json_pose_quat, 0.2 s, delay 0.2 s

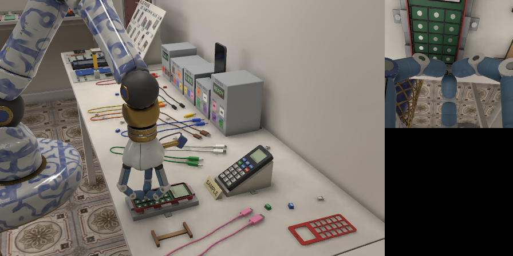R 343 -259 47, -1 -1 -100, -40 -92 1, 8, tips 0 -12 132, 10 6 132, -10 6 132. Base. Camera 188 -949 567, 32 83 -45, 93 -36 0
{"arm": {"position": [0.343, -0.259, 0.047], "rotation": [0.007, 0.979, -0.202, -0.002], "gripper": 0.008, "thumb": [0.000, -0.012, 0.132], "index": [0.010, 0.006, 0.132], "middle": [-0.010, 0.006, 0.132]}, "base": [0.000, 0.000, 0.000]}

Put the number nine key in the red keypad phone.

{"arm": {"position": [0.342, -0.260, 0.038], "rotation": [0.007, 0.969, -0.247, -0.003], "gripper": 0.000, "thumb": [0.000, 0.000, 0.123], "index": [-0.005, -0.003, 0.119], "middle": [0.005, -0.003, 0.119]}}
